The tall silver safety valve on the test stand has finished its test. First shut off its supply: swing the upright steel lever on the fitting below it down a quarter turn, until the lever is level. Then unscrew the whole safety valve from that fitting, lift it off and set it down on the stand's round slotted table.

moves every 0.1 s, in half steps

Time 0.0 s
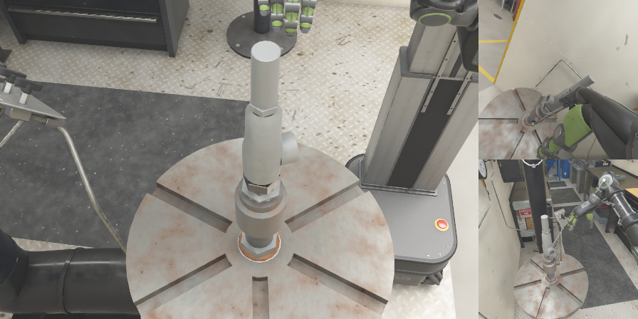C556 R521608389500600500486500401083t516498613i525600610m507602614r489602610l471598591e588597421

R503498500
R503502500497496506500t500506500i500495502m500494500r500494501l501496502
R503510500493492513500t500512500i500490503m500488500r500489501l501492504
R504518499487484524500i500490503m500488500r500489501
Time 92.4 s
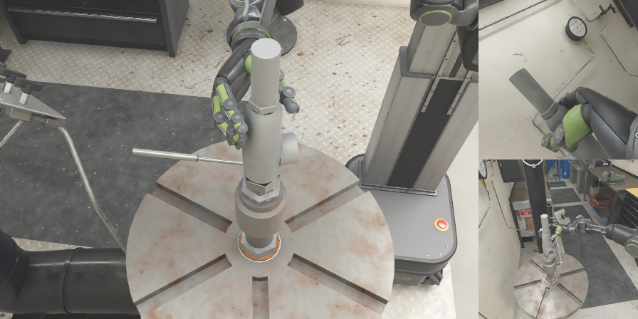C556 R508621348548510413413499451061t516511614i525588613m507589614r489589612l472588595e575598425

R508500503501564499500e608478487
R508498503500562500500e605492484
R508500500500556500500e592502483
R509502497500548500500
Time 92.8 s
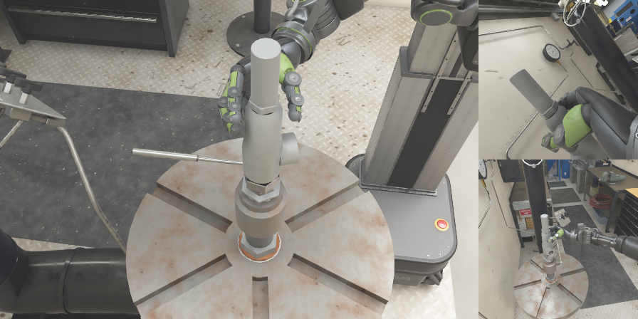C556 R507620349514510402401499485061t516511614i525588613m507589614r489589612l472589595e595596423

R506502497501536499500
R506502497500526500500
R504498499499514499500
hold
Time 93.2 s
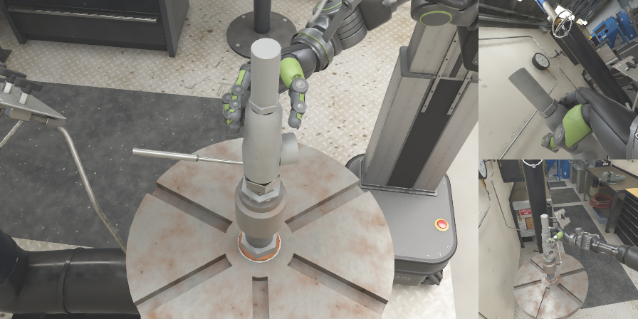C556 R507621349494510401400500506061t516511614i525588613m507589614r489589612l472589595e605598419

hold
R503498500
hold
Rt500504500i500501500m500495500r500497500l500496501
hold
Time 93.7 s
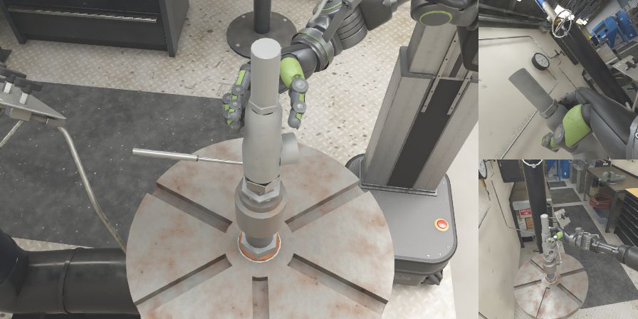C556 R507621349495510401400500505060t516512614i525588613m507588614r489588612l472588596e605598419

Rt500504500m500495500r500497500l500497501
Rt500504500i500499500m500495500r500497500l500501500
Rt500504500m500495500r500497500
Rt500504500m500495500r500497500l500499501
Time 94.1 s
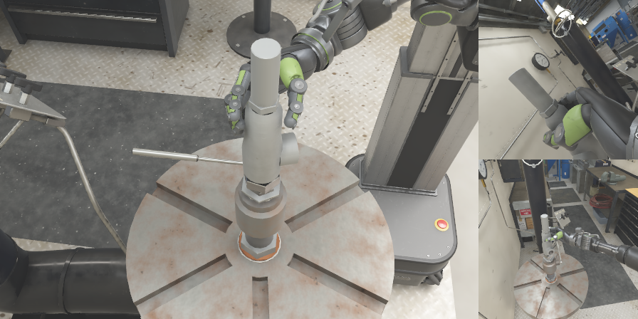C556 R507621349495510401400500505052t516517614i525588613m506582614r489584612l472586596e605598419

Rt500504500m500498500r500496500l500497501
Rt500504500i500502500m500501500l500496501
Rt500504500m500501500r500496500
Rt500501500i500505499m500499500r500501500
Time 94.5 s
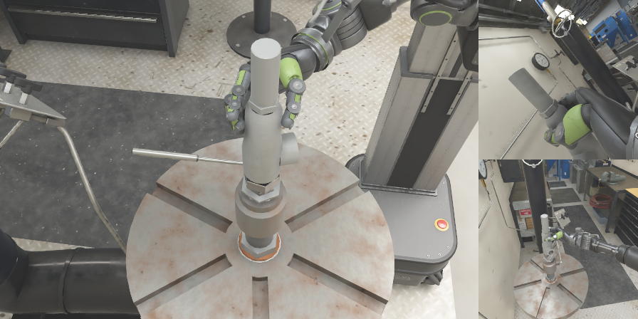C556 R507621349495510401400500505049t516520614i525590613m507581614r489582612l472582597e605598419

Rt500507499i500501500m500497500
Rt501513497i500496501m500495500r500499500
Rt501517496i500494501m500495499
Rm500494499
R501498501500494500500t501516496i500495501m500491499l500503499
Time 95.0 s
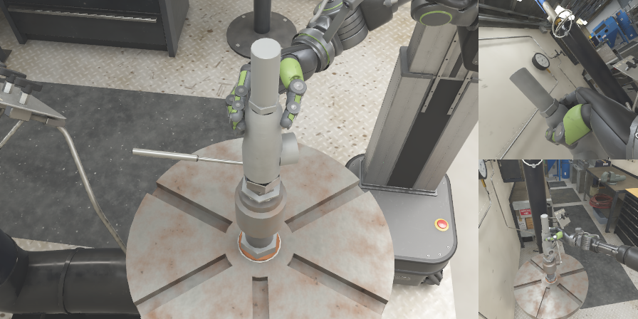C556 R508621348495510401400500505044t516524613i525586613m507581614r489584612l472582597e605598419

R500498503500486500500i500496500
R499498501500472500500t502516496l500504499
R497498500500460500500l499504499e429482528
R497496500500448500500t502517496r500497500e416494512
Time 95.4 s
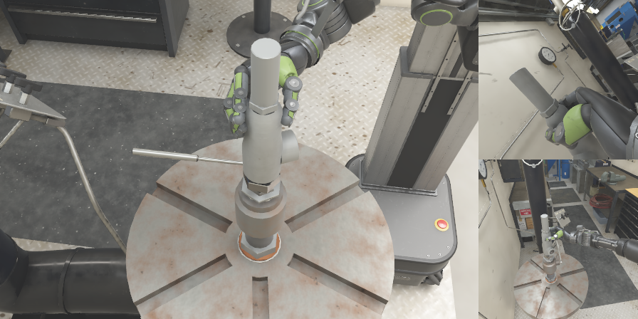C556 R508621348507510401400500493043t516523613i525584613m507580615r489583612l472586596e597595423

R496496499500438500500i500499500
R496498499500434500500l500499500e392516504
R496498499499432501500
R497498497499432501500
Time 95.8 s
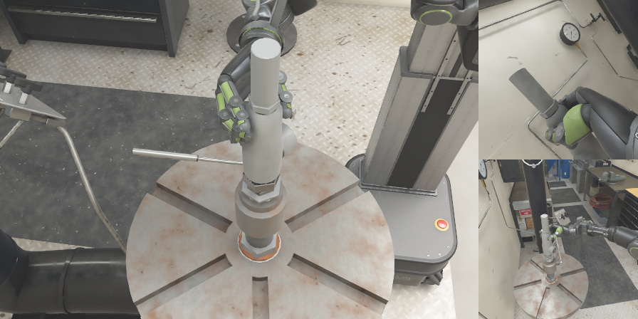C556 R508621348551510414414500449043t516522613i524583614m507579615r489582612l472586596e577598424

R496498496500432500500l500498501
R496498496500436500500
R497498494500444500500l500498501
R499498496500456500500
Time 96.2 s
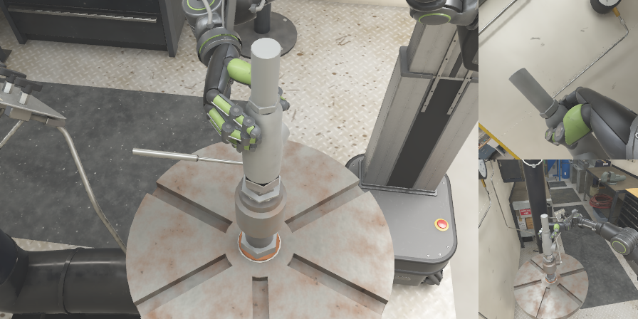C556 R508621349582510443443500418043t516522613i524583614m507579615r489582612l472583597e556611423

R499498496500468500500
R499498499500480500500
hold
hold
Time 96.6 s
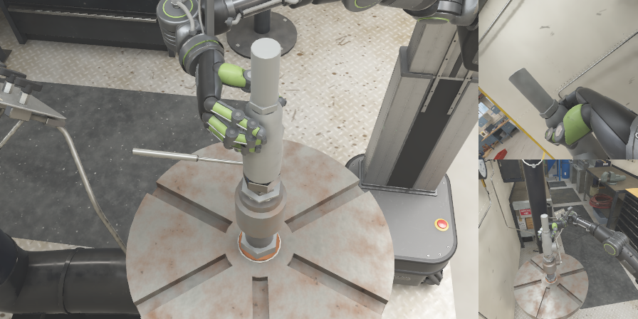C556 R508621349590511457457500410043t516522613i524583614m507579615r489582612l472582597e548621422

hold
R501498501500500500500
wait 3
Rt503516496m500494499
R500498500t501507499m500497500r500499500
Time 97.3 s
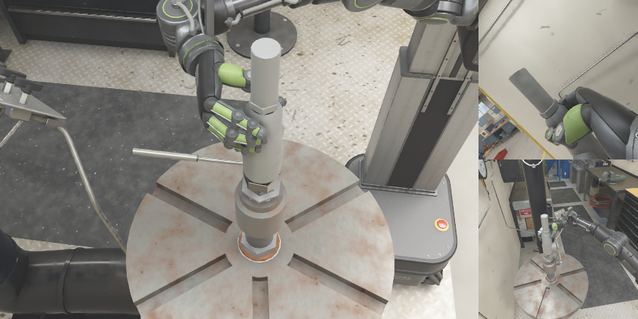C556 R508621349590511457457500410043t516522613i524583614m507579615r489582612l472582597e548621422

Rt500499500m500501500r500501500
Rt500499500i500502500m500501500l500501500
R500498500t500499500i500503500m500502500r500502500l500502499
Rt500499500i500504500m500503500r500503500l500503499
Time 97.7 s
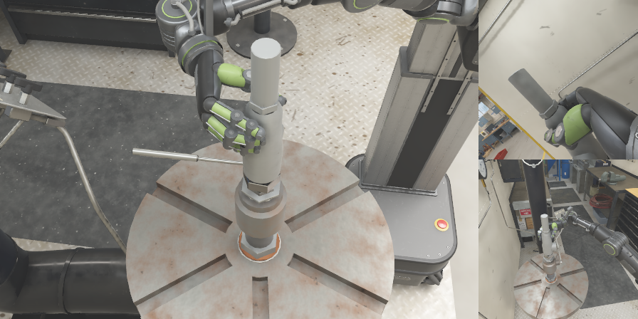C556 R508621349590511457457500410047t516519614i524584613m507581615r489583612l472583597e548621422

Rt500496500i500505499m500505500r500505500l500504499
Rt500491500i500506499m500508500r500508500l499508497
Rt500491499i500504499r500505500l499506498
Rt500495499i501500500r500501500l500502499
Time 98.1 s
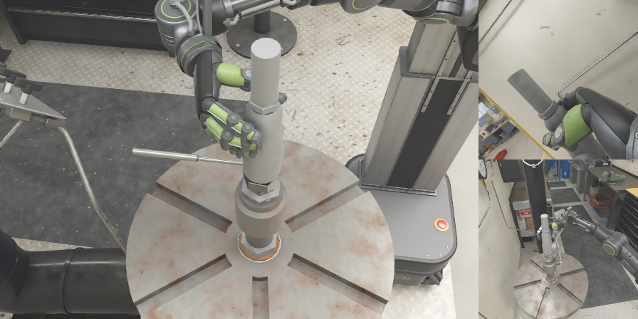C556 R507621349590511457457501410060t516512614i524590612m507588615r489590612l472589595e548621422

hold
R506498500499506501500t500501500i500499500m500500499
R504498501499512501500
R506498503500522500500
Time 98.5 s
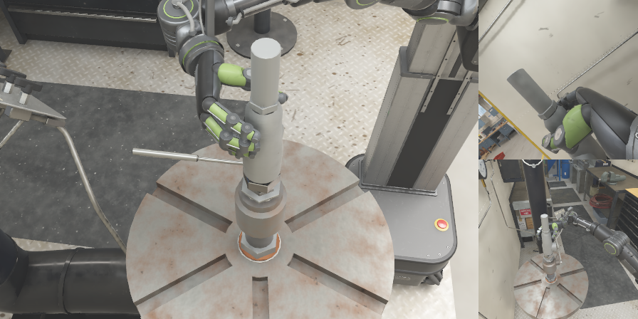C556 R507621348588511454454500411061t516511613i525588613m507589614r489589612l472588595e550618423

R507498504500528500500
R507496504500536500500
R507496504500540500500
R506498503500546500500
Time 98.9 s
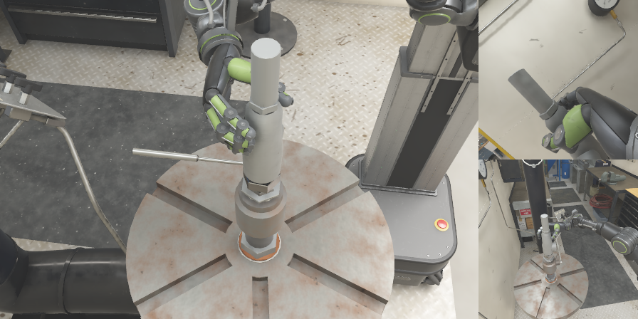C556 R508621348576510435435500424061t516512613i525588612m507589614r489589612l472588595e561606424

R507500504501552501500
R507498504501558501500
R510498504500562500500
R508498503500564500500
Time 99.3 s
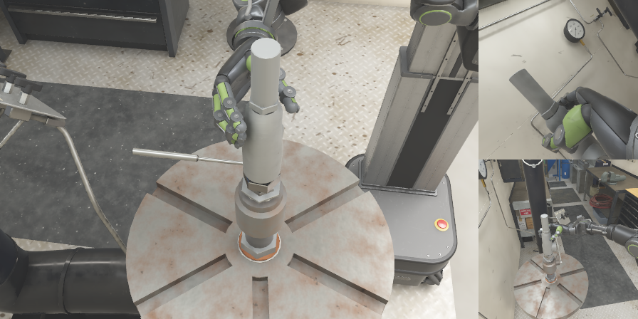C556 R507620349546510412411499454061t516512613i525589612m507589614r489589612l472588595e579597425

R510500502501564499500
R508500500501556499500
R507500499500548500500
R506502497500538500500
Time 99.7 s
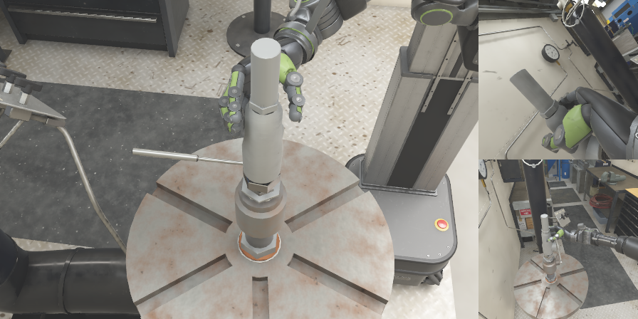C556 R508620349509510401400500491061t516512613i525589612m507589614r489589612l472588595e598596423

R504502499500528500500
R504500499500516500500
hold
hold
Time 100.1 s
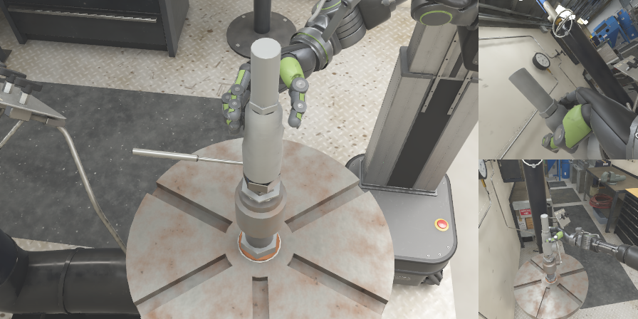C556 R507621349495510401400500505061t516512613i525589612m507589614r489589612l472588595e604598420

hold
Rt500505500i500503500m500495500r500498500l500501500
Ri500502500r500497500
Rt500505500i500501500m500495500l500499500
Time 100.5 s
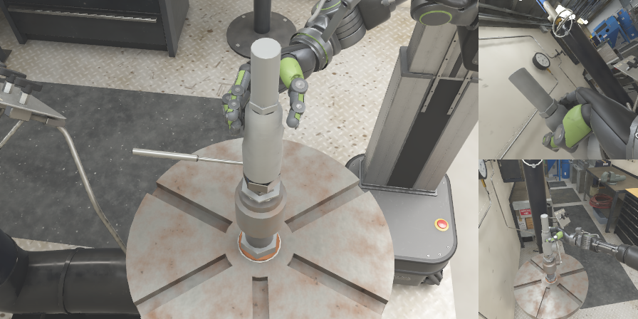C556 R507621349496510401400500504059t516513613i525590612m507587614r489588612l472589595e604598420

Rt500504500i500497500m500495500r500497500l500497501
Rt500504500i500496501m500495500r500497500
Rm500495500r500497500l499500500
Rt500503500i500500501m500499500r500497500
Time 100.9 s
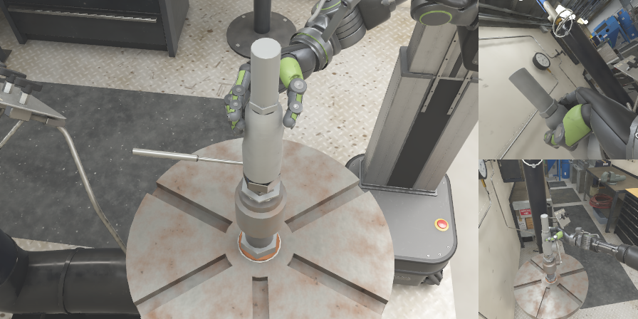C556 R507621349496510401400500504050t516518613i525588613m507581614r489584612l472587596e604598420

Rt500503500i500497500m500501500r500497500
Rt500503500i500495501r500497500l500501500
Rt500499500i500494501r500502500l500501500
Rt501500500i500499500r500501500
